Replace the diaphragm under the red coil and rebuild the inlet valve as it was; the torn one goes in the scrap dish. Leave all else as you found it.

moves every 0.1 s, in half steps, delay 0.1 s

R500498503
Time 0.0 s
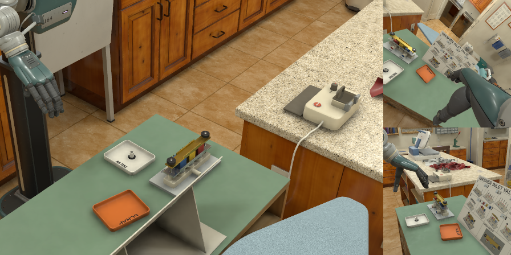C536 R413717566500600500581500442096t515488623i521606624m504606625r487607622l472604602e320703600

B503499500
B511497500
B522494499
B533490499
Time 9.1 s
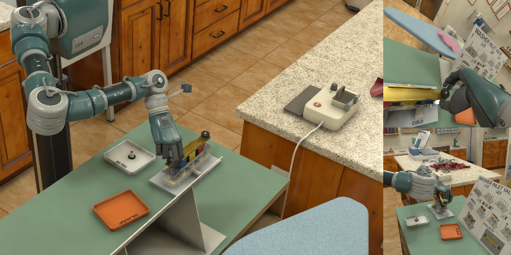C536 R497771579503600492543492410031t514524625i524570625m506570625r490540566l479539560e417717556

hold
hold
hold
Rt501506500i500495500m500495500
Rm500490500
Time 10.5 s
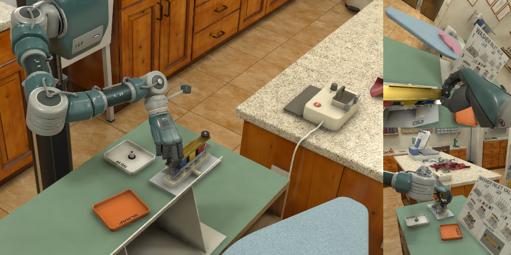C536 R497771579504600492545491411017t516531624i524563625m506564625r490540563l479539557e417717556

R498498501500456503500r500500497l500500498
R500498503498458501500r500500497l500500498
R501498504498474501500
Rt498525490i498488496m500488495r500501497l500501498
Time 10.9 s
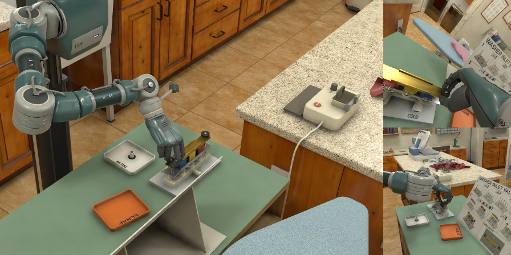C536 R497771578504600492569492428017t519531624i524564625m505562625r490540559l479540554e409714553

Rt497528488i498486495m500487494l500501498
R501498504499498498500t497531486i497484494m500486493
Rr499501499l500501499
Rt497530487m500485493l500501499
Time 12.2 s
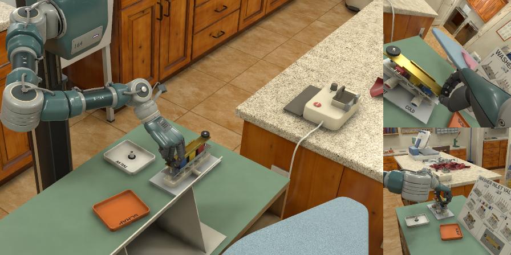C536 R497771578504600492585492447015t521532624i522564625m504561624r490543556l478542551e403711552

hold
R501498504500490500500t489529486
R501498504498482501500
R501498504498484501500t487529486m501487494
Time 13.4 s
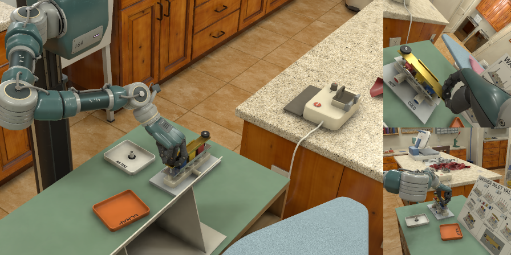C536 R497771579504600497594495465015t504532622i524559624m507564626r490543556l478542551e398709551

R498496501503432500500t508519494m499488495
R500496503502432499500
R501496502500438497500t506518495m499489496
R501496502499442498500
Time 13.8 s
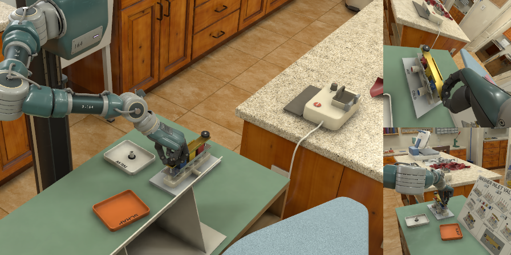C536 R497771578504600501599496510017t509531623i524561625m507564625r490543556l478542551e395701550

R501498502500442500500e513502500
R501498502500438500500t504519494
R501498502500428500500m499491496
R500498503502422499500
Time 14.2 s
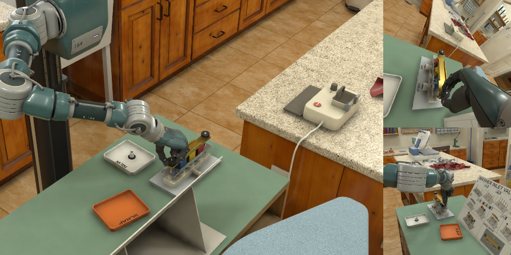C536 R497771578503600502586496551017t512530624i524562625m507562625r490543556l478542551e398702550

R500498503502412499500e560530511
R502498503500396500500
R502498503500382500500
R502498503501376502500e626510546
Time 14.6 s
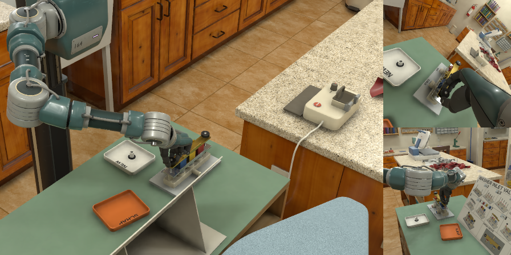C536 R497771578502600504539496592017t514530624i524563625m506562625r490543556l478542551e410708553

R502498503500376503500t500518494i498491497
R501498504498376501500e615494562
R501498504498376501500t499510497i499494498m500495498
R501498504498376501500t499502500i500499500m500499500e586486560
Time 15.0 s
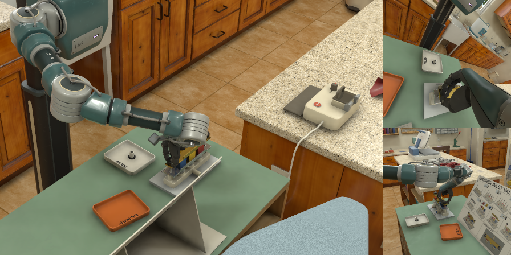C536 R497771578499600505454496589017t516531624i524564625m506562625r490543556l478542551e434709563

R500498503498414504500t500499500i500501500m500501500
R498496501498504504500t499498500m500501500
R497496500497584502500t499497500i500501500m500502500
R493498498498618501500t499497500m500503500e422512447
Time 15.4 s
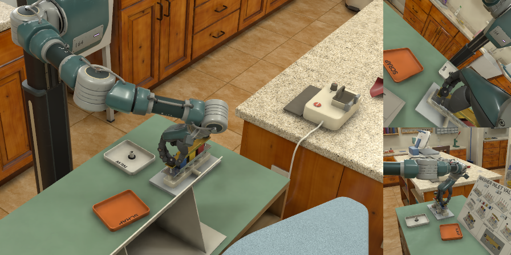C536 R498771579497600503417495556021t516530624i525567626m506564625r490543556l478542551e444708569

R493498501498624501500t500497500i499501499m500503499
R495496504498624501500e390502442
R495496507500624500500t500498500m500502500r500499502l500499501
R495496507500624500500l500498504e380490458
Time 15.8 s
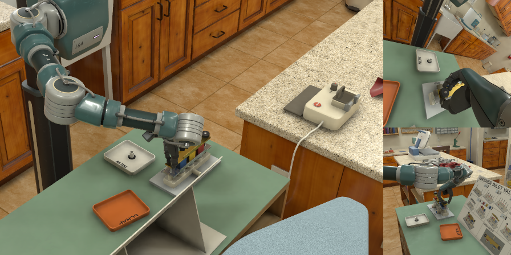C536 R498771578499600504490496599026t515526624i524568625m506568625r490543556l478542551e425709558

R497498505500618500500r500498506l500499503e387480470
R497498505500602497500m501500500r500500504l501499505
R498500507500588497500r500499503l501499504e437464488
R499500506500578500500r500500502l501499504
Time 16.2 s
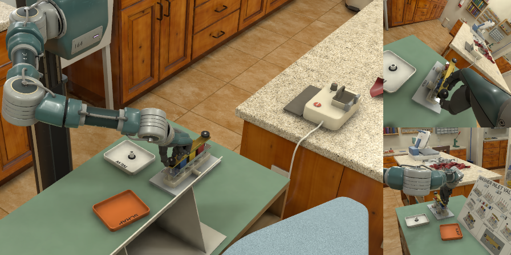C536 R497770578502600503566496575028t515525624i524568625m506569625r490541561l478540555e402706551

R499500506500566500500r500500502e478452497
R498500507500556500500r500500502l500500502
R498498507500552500500r500500502e500458503
R498500507500550500500
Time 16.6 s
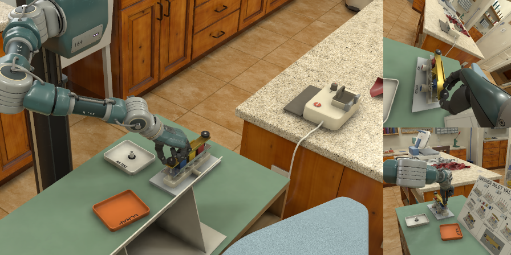C536 R497770578504600502594496534028t515525624i524568625m507568625r490541564l479539559e397696550

R499498506500554500500r500500502
R500498503498562501500r500499501
R500500503498568501500
R502498503499570498500e527518502
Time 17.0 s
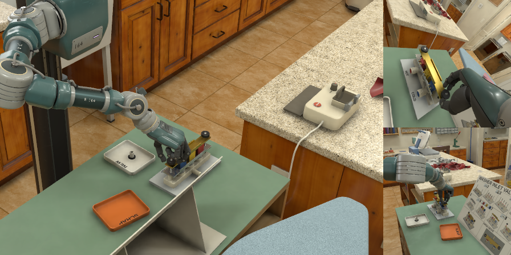C536 R497770578504600500600496495028t515525624i524568625m507568625r490541566l478539559e398694551

R502500503500588500500
R504500505498608501500e586520516
R504502505498622501500
R504500502498624501500e615520536
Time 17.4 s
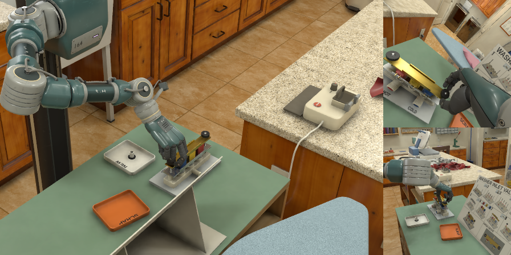C536 R497770578504600498578496437028t515525624i524568625m507568625r490540566l478539559e408699552

R501502502498626501500
R500502503498624504500t500501500m500499500e607510551
R498504504499624506500t500504500i500495500m500495500
R501500502498622504500i500492500
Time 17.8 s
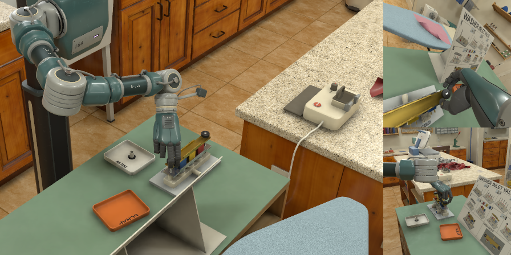C536 R498771578501600496500496400028t515525624i524568625m507568625r490540566l478539559e431703560

R498502504500586503500t500504500i500497500m500495500
R499500506t500504501i500497501m500501500
R498498507501508502500t500504500i500501500
Rt500504499i499498500m499496499
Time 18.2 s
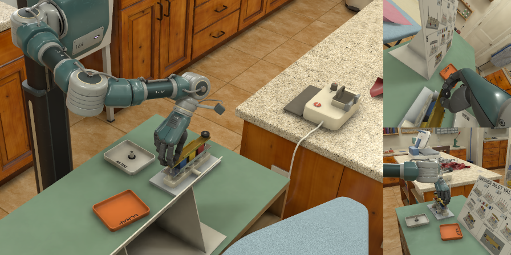C536 R498771578498600496443495418021t515529624i524564625m507566626r490540566l478539559e440709567

R500500503500500500500t501510496i499494498m499490497r500501498l501500498
Rt501517493i498489496m499487495r500500497
R498498504500496500500t501516495l501501497e499490498
R498498504500460500500t501512496i499494498m500491497r500500497e484472487
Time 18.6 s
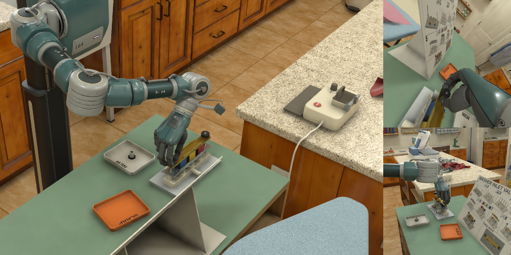C536 R498771578498600496443495418018t515531624i524562625m506566626r490540564l479539558e440709567

R497498505500412500500t500513496i499494498m500491497r500500497l501500498e462456471
R494498505502384499500l500500498
R495498504502376499500t499512496m500492497r500500497l500500498e417460453
R495498504500376500500
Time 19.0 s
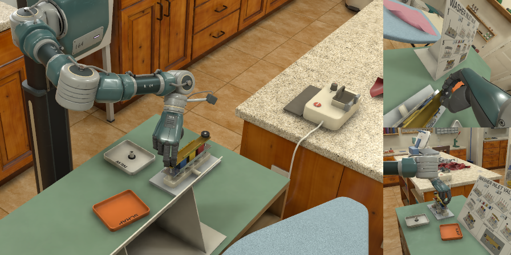C536 R498771578500600496491496401017t517531624i524562625m506565625r490540561l479540555e433702562

R495498504500376500500t498512497i499495499m500493498r500501497l500501498
R495498504502376499500e381484462
R494498502502376499500
R496498501500392497500t497511496m500493497r500501498l500501498e411482484
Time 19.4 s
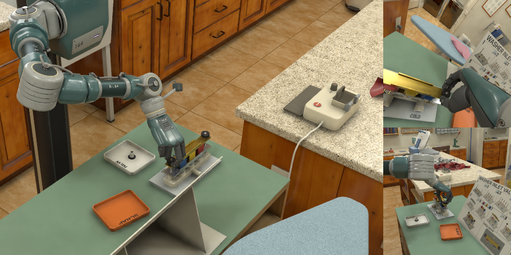C536 R497771579502600497572496431017t517531624i524562625m506565626r490541558l478541553e412696553

R497500502500414497500
R498500501502428499500
R498500501502434499500t498510497i499494498m500492497r499502499e490462503
R500498500502444499500
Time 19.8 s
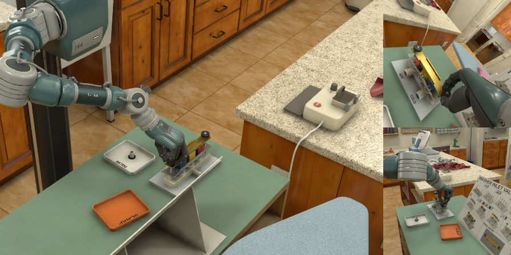C536 R496771579504600499600496491017t515531623i524562625m506566626r490542556l478542551e399692551

R502498499502454499500e508482504
R502498499500458500500t499510497i499496498e498522497
R499498498499456498500t499507498i499498499m500495498
R499498498500456500500t499509497m500494498
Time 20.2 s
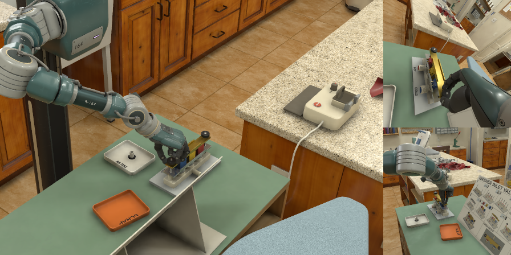C536 R496771578504600501596496527018t515530624i524561625m507565625r490543556l478542551e400688552

R500500497500448500500t499511497i499496499
R502498499500434500500t499511497i499495499m500493498
R502498499502424499500e537548504
R502500499502414499500t498511497
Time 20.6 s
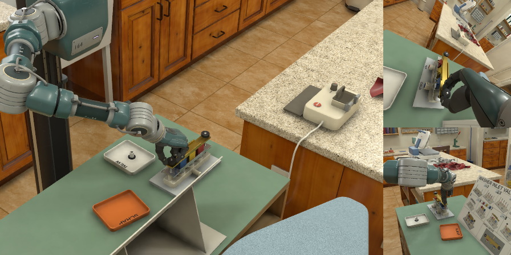C536 R496771578503600502579496562018t515531624i523562625m507565625r490543556l478542551e400699551

R503500500500396500500
R503500500500382500500e612526531
R503500500500376500500
R504498502500374500500e623508555
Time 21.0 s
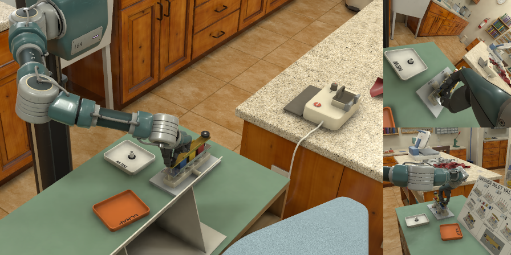C536 R496771578501600504519495598018t515531624i523562625m507565626r490543556l478542551e416706554

R504500502498374501500
R504500505498374501500t498506498i500497499m500496498e605498565
R504500505497376502500t500501500i500499500m500499500
R502498506497420502500t500499500i500501500m500501500
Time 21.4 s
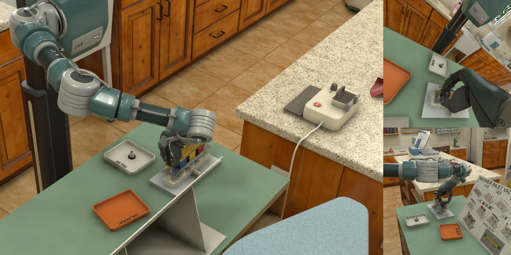C536 R497771578499600504435496576018t516531624i524562625m507565625r490543556l478542551e438706565

R501498504498514504500t499498500i499502500m500502500e500502503
R497498502498590501500t499498500i499502500m500502500
R494498499498620501500t499498500i499501500m500503500e425508447
R493496501500624500500i500501500
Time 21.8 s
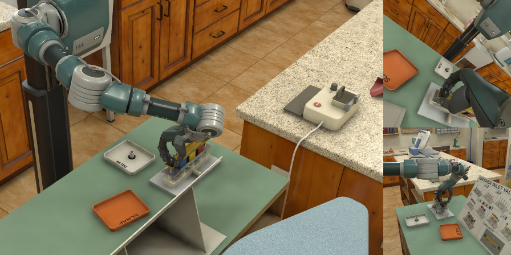C536 R497771578497600503432496573023t516528624i523566625m507567625r490543556l478542551e440706566

R495494504500624500500m500502500e391494443
R497494505500624500500i500501500r500499501l500500501
R498496504500626500500t500499500i500502500r500498504l501498503e379484460
R498498504500618500500t499498500r500499503l501498505
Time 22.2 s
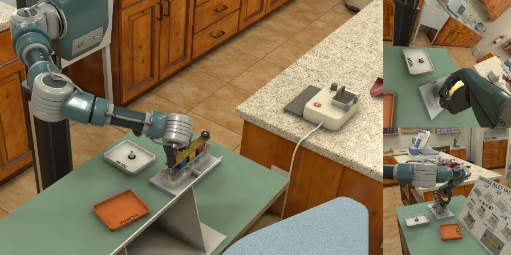C536 R497770578500600504514496599026t516527624i523567625m507569626r490543556l478542551e418705555

R498498504502600499500r500499506l500499503
R499500506499586498500m499499500l500500502
R499498506499576498500r500500502l500500502e468446498
R501496507499562498500r500500502e490432503
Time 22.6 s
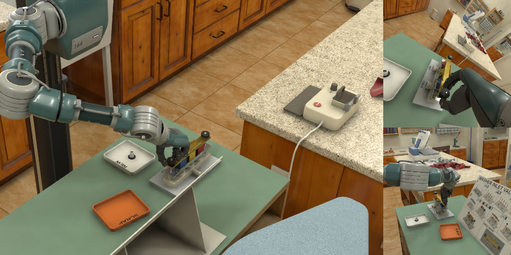C536 R496770578503600503578496563029t515525624i523568625m507569626r490541562l478540555e400700551

R499498506500550500500r500500502e506434508
R499500506500546500500l501500502e509452508
R499500506500546500500r500500502e500484503
R498498507500546500500e489518496
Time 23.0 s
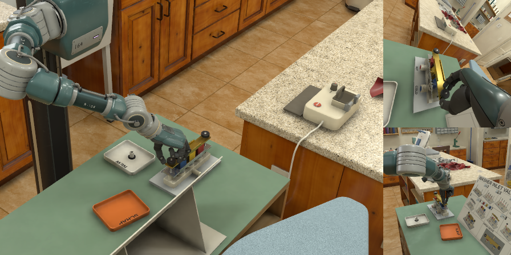C536 R497770578504600501596496528028t515525624i523568625m506569626r490541564l478540557e400687552

R498498504500554500500r500499501l500500501
R501500502500562500500r500499501
R502500503500568500500l500499501
R502498503498576501500
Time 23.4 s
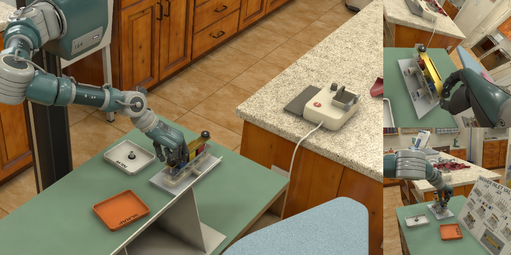C536 R496770578504600500599496490028t515525624i523568625m506569626r490540566l478540559e399692551

R502498503498596501500e567518511
R502500503498614501500
R504500505497622500500e614520532
R502502503498624501500
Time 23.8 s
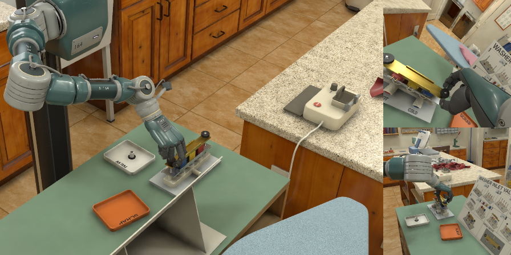C536 R497770578503600498572496430028t515525624i523568625m506569626r490540566l478539560e411697553

R501502502500624503500e609526544
R500504503499624506500t500503501i500496500m500495500
R500502503498624504500t500504500i500495500m500494500
R498504504500610503500t500505500i500495500m500494500
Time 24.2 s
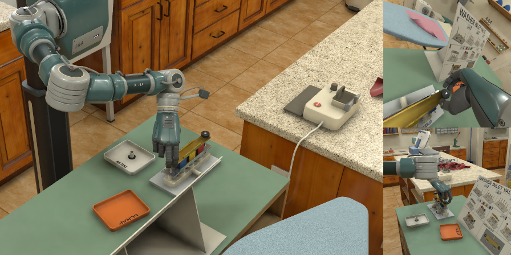C536 R497770578501600496491496401027t515525624i523568625m506568626r490540566l478539560e432702561

R498500504500566503500t500505500i500495500m500499500
Rt501502500i500499500m500497499
Rt501507498i500497499m500495498r500500499l501500499
R498500504500500500500t502510497i499496498m500493497r500500497l501500497
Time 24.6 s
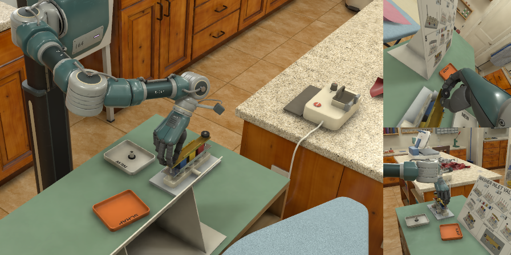C536 R497771578497600496443496418021t514528625i524563626m506565626r490540566l478539560e440709567

Rt501510497i499495498
Rt501510497i499494498m500493497r500500497
Rm500493498r500500497l501501497
R500498503500486500500e498482497
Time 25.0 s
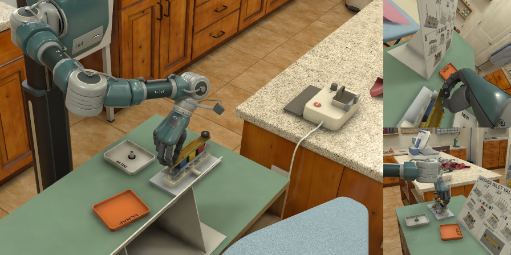C536 R497771578497600496443496418019t515529624i524563625m506564626r490540563l479539557e440709567

R500498503500440500500i499495499r500500497e478464482
R498498504500398500500r500501497l500500498
R498498504502380499500e431460458
R498498504502378499500t500512497i499494498m500493497r500501497l500500498
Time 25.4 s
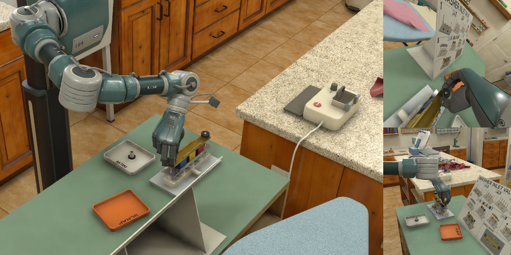C536 R497771578499600496478495402019t516529624i524563625m506563626r490540560l479540554e435703563

R499498506502376499500t499514497i499493498m500493497l500501498e397468454
R498500507502376499500t499514496m500492497r500501498
R498498507502376499500i499493498e388482469
R497498505500382497500t500514496r500501499l500501499
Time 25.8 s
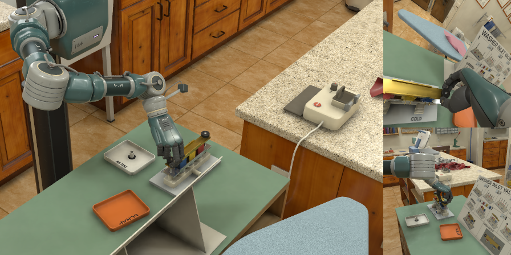C536 R497771578502600497562496422018t516530624i524563625m506563626r490541557l479541552e415697554

R497498505500402497500e430478489
R498500507502420499500
R498500507503428500500t500513496r499502499
R499500506503436500500
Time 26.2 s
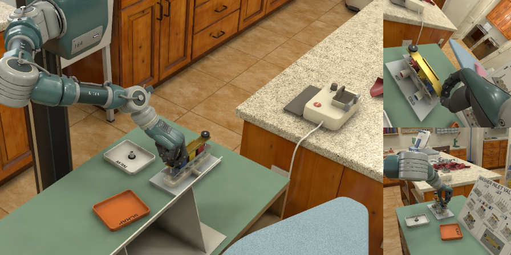C536 R497771578504600498599496484018t515530624i524563625m506564626r490542556l478541551e400692551

R500500503502448499500t502513496m499489496
R500498503502456499500e500502500
R500500503502458499500e493538495
R500500503500456500500e485560491
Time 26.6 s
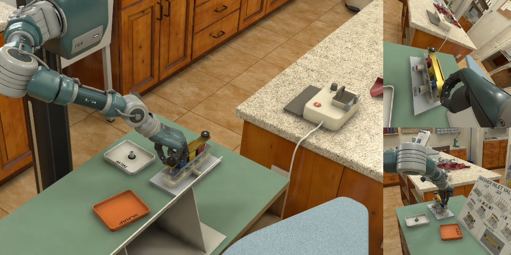C536 R497771578504600500597496524018t515530624i524562625m506563626r490543556l478542551e400687552

R498498504500452500500m500492496
R498500504500440500500
R500500503500428500500
R500498503500422500500
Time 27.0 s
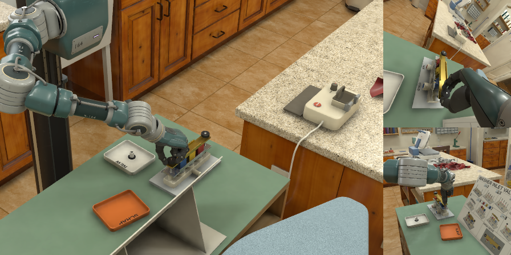C536 R497771578504600502582496556018t515530624i524562625m505563625r490543556l478542551e399698550

R498498501500406500500e570532514
R498500501500388500500
R501500502500376500500e618518539
R501500502500374500500
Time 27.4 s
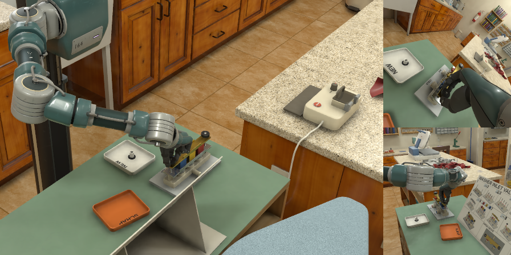C536 R497771578501600504529496596018t516530624i524562625m505563625r490543556l478542551e413706553

R500498503500376500500e620504558
R500498503498376501500t499511497i499495498m501494498
R501498502497374500500t499505499i500498499m500498499e595490562
R501498502497386500500t499500500i500501500m500501500
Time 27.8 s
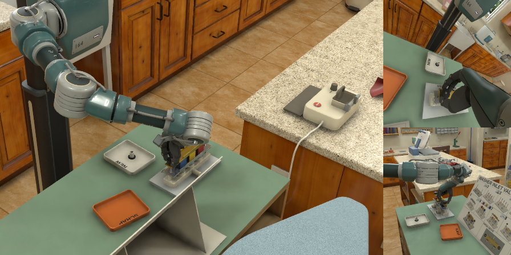C536 R497771578498600505444495582018t517529624i524562625m506562625r490543556l478542551e436707564

R498498501497466502500t500499500i500501500m499501500
R497498500497558502500t499498500i500501500m500502500e474502483
R495498497496610501500t500498500i500502500m500503500
R494496499497624500500t500497500i500503500m500504500
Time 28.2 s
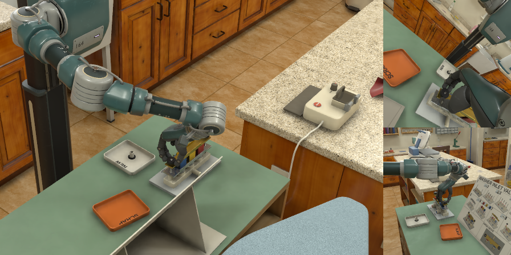C536 R497771578497600504424495565022t516527624i524565625m505564625r490543556l478542551e442706568

R497498502498626501500t500498500e393504442
R497496502500626500500i499502500m500503500r500498504l500499504
R498496504499626498500t499500500l500499503e379486453
R498496504499624498500i500501500m501501500r500498507l501498506
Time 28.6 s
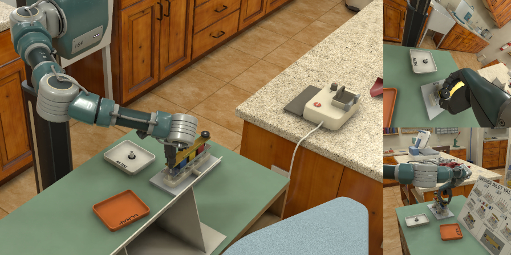C536 R497770578499600504503496600028t516525624i524567625m505568625r490543556l478541551e421707556

R498496504499610498500i500501500l501499503e403472477
R499498506499596498500
R501500507499586498500r500500502l500500502e455446495
R501498507500570497500r500500502e480438501
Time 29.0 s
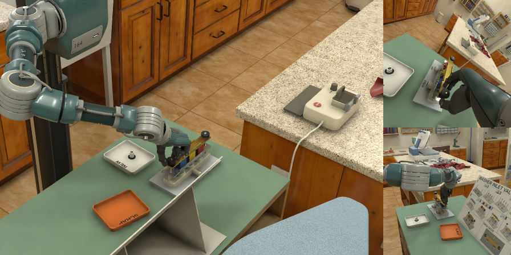C536 R496770578502600502573497568029t515525624i524569625m506569625r490541563l478540556e401701551

R499496506500556497500r500500502
R499498506499550498500r500500502l501500502e498460504
R498498507500548500500
R498498507500548500500r500499501e497502500
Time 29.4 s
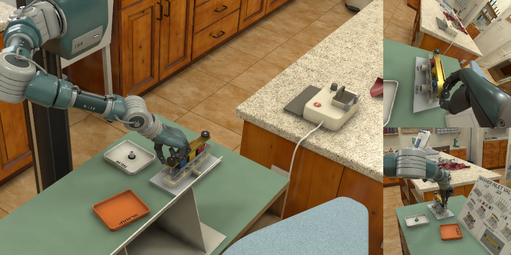C536 R497770578504600501596496529029t515525624i524569625m506569625r490541565l478539558e399689551

R498500504500556500500
R500500503500564500500
R502498503500568500500
R502498503498576501500e535522503
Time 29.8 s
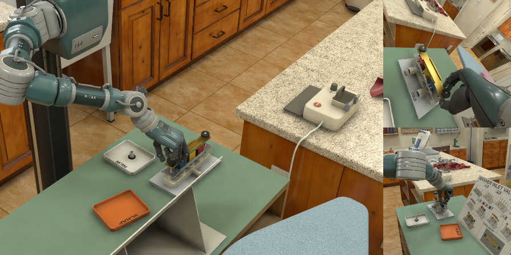C536 R496770579504600500599496490029t515525624i524569625m506569625r490540566l479539560e399692551

R502500503498596501500e567516511
R504500502497614500500
R505500503497624500500e613516530
R502500503498626501500
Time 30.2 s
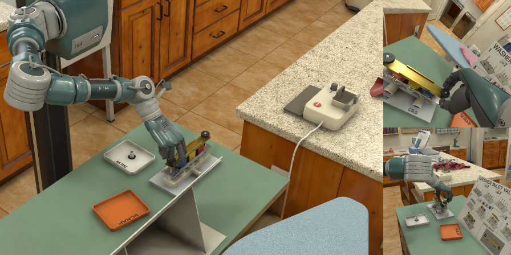C536 R497770578503600498572496431029t515525624i524569625m506569625r490540566l479539560e411697553

R502500503500624503500e608528547
R498504504501624504500t500504500i500497500m500496500
R498504504499624506500t500505500i500496500m500495500
R498504504498610504500t500505500i500495500m500495500
